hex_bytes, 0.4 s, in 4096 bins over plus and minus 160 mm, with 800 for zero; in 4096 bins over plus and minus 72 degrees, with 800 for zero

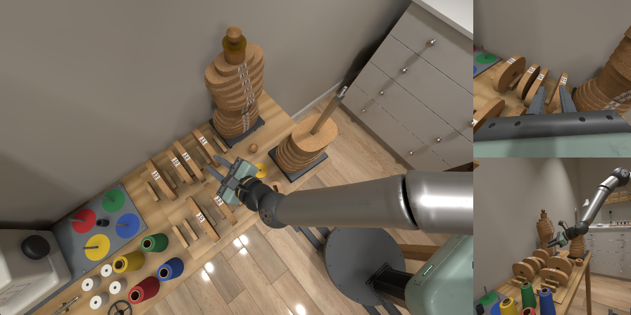R -71 581 188, -67 42 61, 50 -35 79, 26. Base. Camera 756, -2 94 34, 100 2 0

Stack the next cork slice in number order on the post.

7F64FBA30791712A01C36800800800
